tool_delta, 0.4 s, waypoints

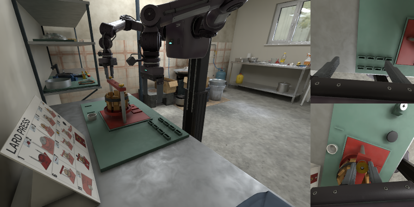R -307 180 966, 0 100 0, 58 0 82, 28. L -15 186 572, 0 100 0, -51 0 86, 110. Base. Camera 451, 0 36 93, 100 0 0

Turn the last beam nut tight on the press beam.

R500500500500500607472 L500500500500500500500 B500500500
